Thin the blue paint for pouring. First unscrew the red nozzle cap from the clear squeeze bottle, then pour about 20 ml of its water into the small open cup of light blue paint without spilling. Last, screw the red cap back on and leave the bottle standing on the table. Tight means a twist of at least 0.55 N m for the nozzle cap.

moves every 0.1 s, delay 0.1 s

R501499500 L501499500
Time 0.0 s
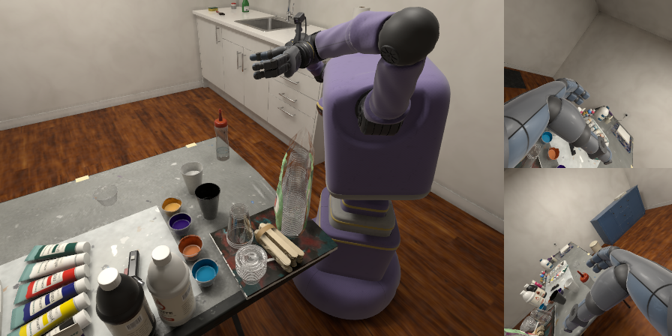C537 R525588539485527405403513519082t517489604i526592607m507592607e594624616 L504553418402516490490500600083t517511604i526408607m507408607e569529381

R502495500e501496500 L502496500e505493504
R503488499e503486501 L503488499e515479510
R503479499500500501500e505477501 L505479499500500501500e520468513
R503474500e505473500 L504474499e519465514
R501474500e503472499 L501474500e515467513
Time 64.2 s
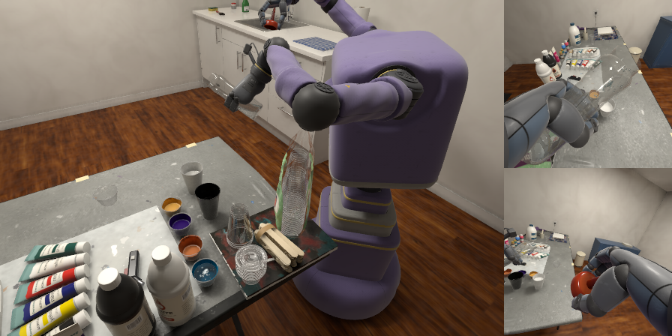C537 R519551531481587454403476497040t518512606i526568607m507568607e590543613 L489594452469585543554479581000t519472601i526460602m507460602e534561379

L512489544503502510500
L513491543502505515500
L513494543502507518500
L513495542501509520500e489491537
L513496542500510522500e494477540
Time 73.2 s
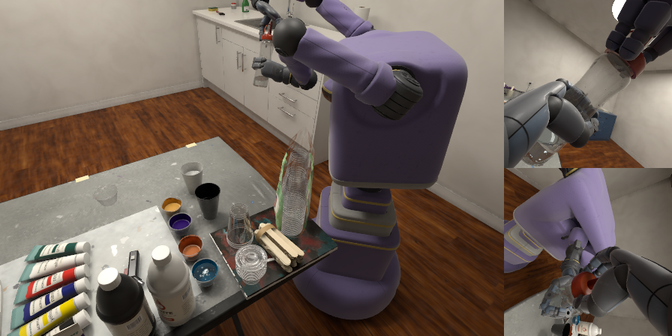C537 R517561524481587455587494452041t517512606i526568607m507568607e567534586 L505586520434523571572547551000t519472601i526461601m507461602e527544448

hold
hold
hold
Rt503543484i500469486m500483496
Rt500518497i500487497m500493499
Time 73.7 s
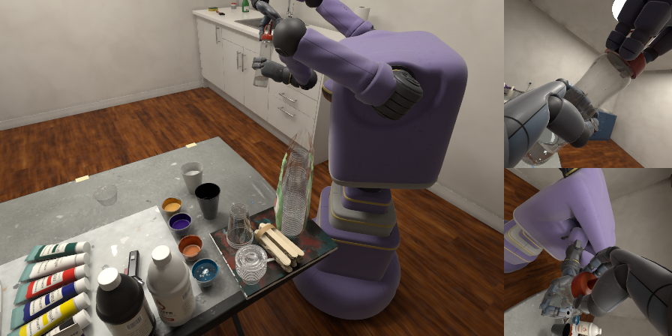C537 R517561524481587455587494452041t517512606i526568607m507568607e567534586 L505586520434523571572547551000t519472601i526461601m507461602e527544448

Rt500499500i500501500m500501500
Rt499497500i500503500m500503500
Rt499496499i500505500m500505500
Rt499485499i500514500m500516500
Rt499479498i500519500m500519500
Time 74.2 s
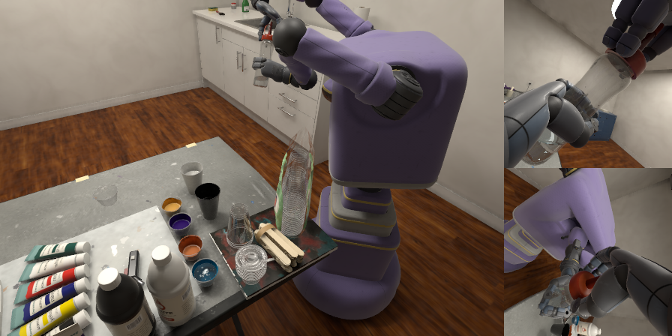C537 R517561523481587454587494452050t518507605i526573607m507573607e566534586 L505586520434523571572548551000t519472601i526461601m507461601e527544448

Rt499486499i500512500m500512500
Rt500497500i500503500m500503500
Rt500504501
hold
hold
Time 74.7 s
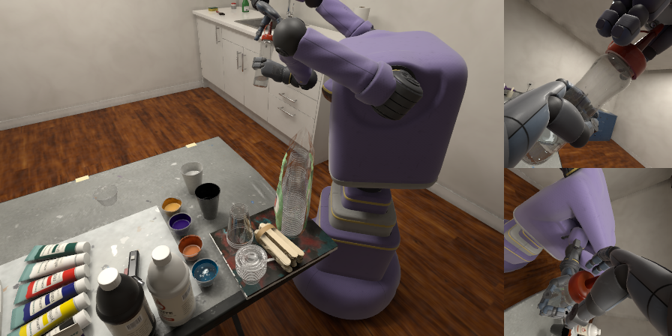C537 R517561523481587454588494452078t517493605i526586607m507586607e566534586 L505586520434524571571548551000t519472601i526461601m507461601e527544449

Ri500500499m500500499
hold
hold
hold
R502499499500499500500
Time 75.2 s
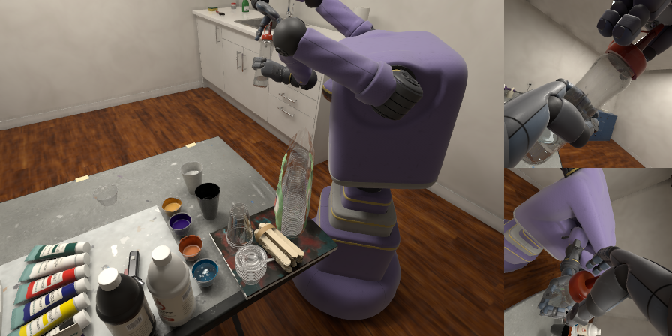C537 R517561523481587454588494452076t517494605i526586606m507586606e566534586 L505586520434524571571548551000t519472601i526461601m507461601e527544449

R502498499501494503500
R502498499503487507500
R501499499506475514500
R501499499508465519500e492493475
R502498499509459522500
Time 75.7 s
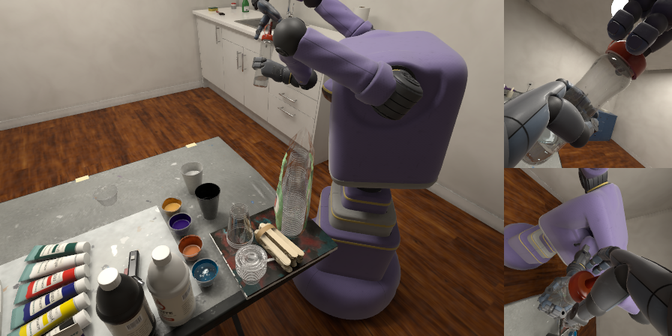C537 R517561523481587454597511479076t517494605i526586606m507586606e564533582 L505586520434524571571548551000t519472601i526461601m507461601e527544449

R502498499510456523500
R502499500510455524500
R501499500510455524500e506489495
R501498500510455524500
R501498499510456524500
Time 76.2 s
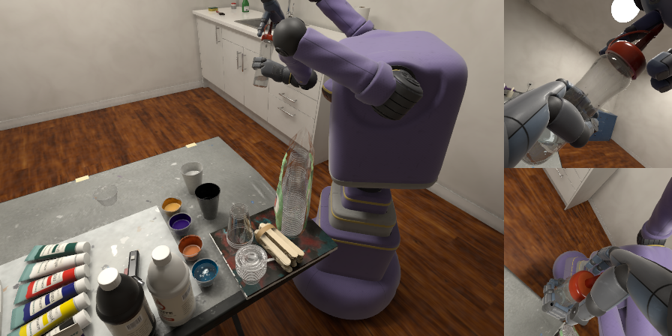C537 R517561524481587454566546559076t517494605i526586606m507586606e565528574 L505586520434524571571548551000t519472601i526461601m507461601e527544449

R501499500510455524500
R500498500510454524500e513497519
R501498500510454524500
R501499499510456523500
R501499499510455524500
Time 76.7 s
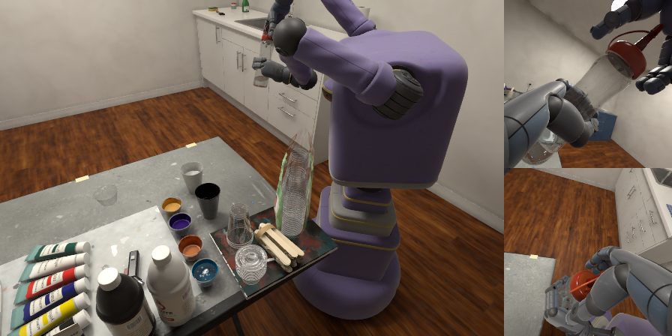C537 R517561524481587454476541588076t517494605i526586606m507586606e572525583 L505586520434524571571548551000t519472601i526461601m507461601e527544449

R501499499510455524500e514514533
R501499500510455524500
R501498499509455523500
R501499499509457522500
R501499499509460521500e512527527
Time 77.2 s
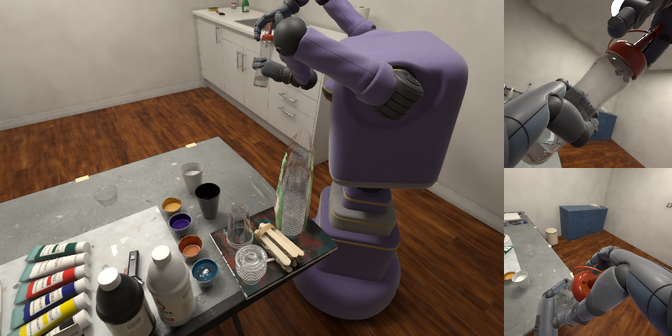C537 R517561523481587454408500538076t517494605i526586606m507586606e580534601 L505586520434524571571548551000t519472601i526461601m507461601e527544449

R501499499507469517500
R501498499504480512500
R501498499502490506500
hold
hold
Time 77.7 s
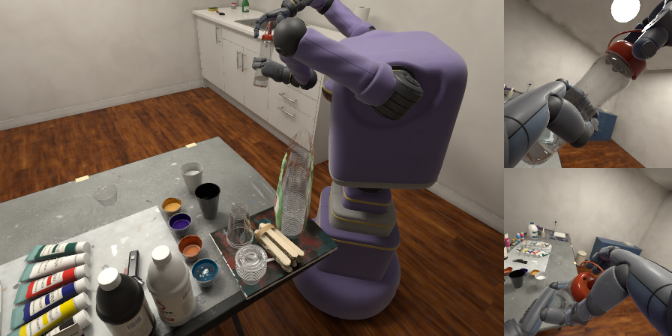C537 R517561524480587454403476496076t517494605i526586606m507586606e584544610 L505586520434524571571548551000t519472601i526461601m507461601e527544449

R501499498500500500500t500505500i500494500m500494500
hold
R501499499t500505500i500494500m500494500
Rt500505500i500494500m500494500
Rt500505500i500494500m500494500
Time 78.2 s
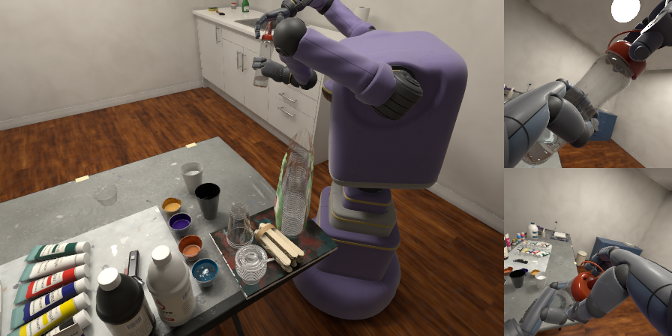C537 R517561524480587454403476496064t517500606i526580606m507580606e584544610 L505586520434524571571548551000t519472601i526461601m507461601e527544449

Rt500505500i500494500m500494500
Rt500505500i500495500m500495500
Rt500505500i500495500m500495500
Rt500504500i500495500m500495500
Rt500504500i500495500m500495500
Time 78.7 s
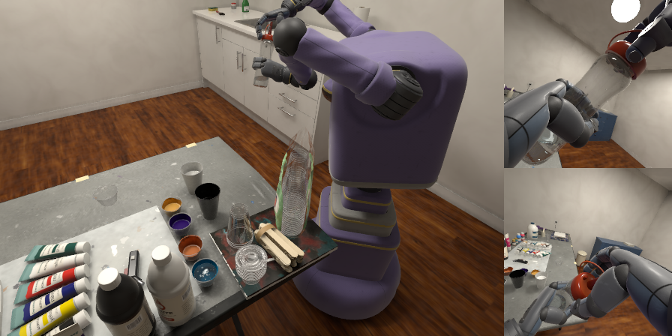C537 R517561524480587454403476496048t517507606i526571606m507571606e584544610 L505586520434524571571548551000t519472601i526461601m507461601e527544449

Rt500504500i500495500m500495500
Rt500499500i500495500m500501500
Ri500495500
hold
hold
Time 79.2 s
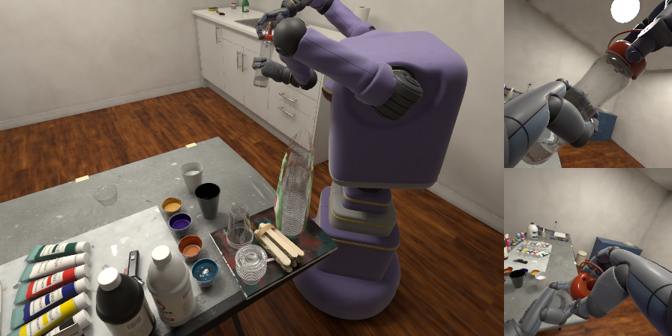C537 R517561524480587454403476496046t517507606i526569606m507569606e584544610 L505586520434524571571548551000t519472601i526461601m507461601e527544449

hold
Rt500501500i500499500m500499500
Rt501520498i500488497m500493499
Rt503539490i500474491m500485497
Rt505552478i500464483m500479494
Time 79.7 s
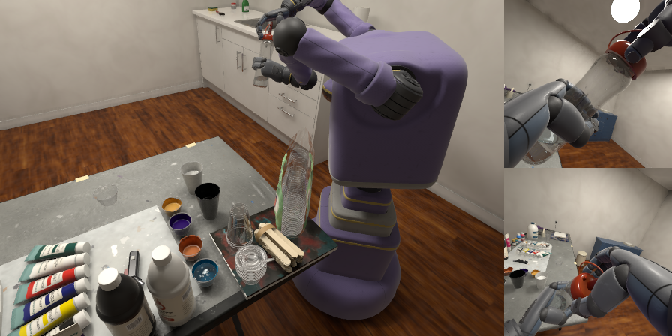C537 R517561524480587454403476496042t517509606i526568606m507568606e584544610 L505586520434523571571548551000t519472601i526461601m507461601e527544449

hold
Rt504552476i500463482m500477493
hold
hold
hold
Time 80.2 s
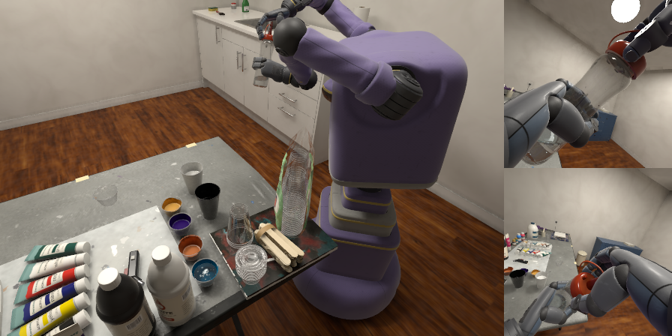C537 R517561524480587454403476496040t519511606i526567606m507567606e584544610 L505586520434523571572548551000t519472601i526461601m507461601e527544449

R501499499499506497500
R501499498497514493500
R501499498495524487500
R501499498493532482500t502548479i500466484m500479493e489476477
R501499498492537480500t503551475i500463481m500477492
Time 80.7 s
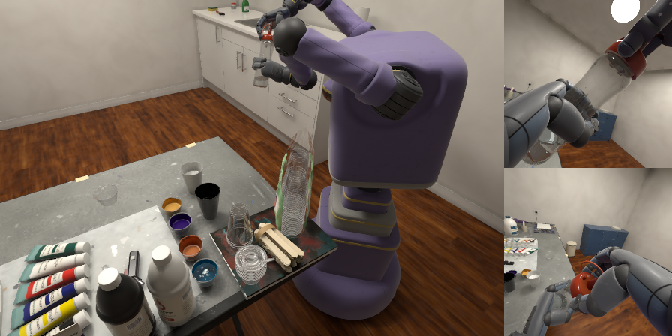C537 R517561524481587454403491523040t519511606i526567606m507567606e582540607 L505586520434523571572548551000t519472601i526461601m507461601e527544449

R502499498492540479500
R502499499491541478500t503551476
R502499499491541478500e487481467
R502499498491541478500
R502498498491540479500
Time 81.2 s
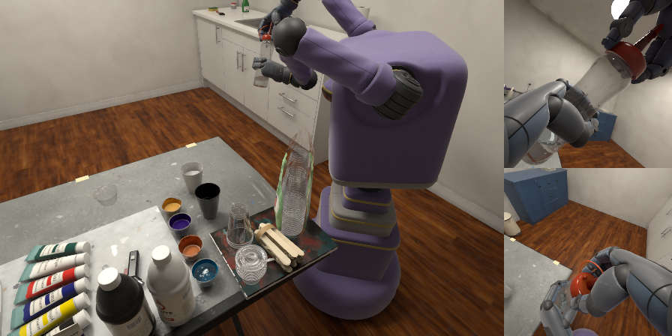C537 R517561524480587454450531581040t519511606i526567606m507567606e576528591 L505586520434523571572548551000t519472601i526461601m507461601e527544449

R502499498492536481500
R502499498493531483500
R502498498493524486500e492499485
R502498498494519490500
R502498498496516492500
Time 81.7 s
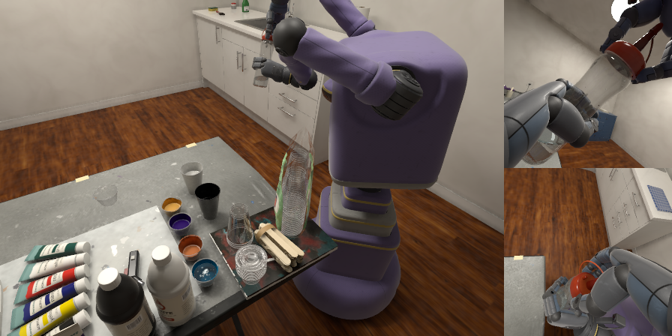C537 R517561524481587455513548587040t519511606i526567606m507567606e570525579 L505586520434523571571548551000t519472601i526461601m507461601e527544448

R502498498496514492500
R502499498495513493500t501551476
R502499498495514493500
R502498498496514493500
R501498498496514493500
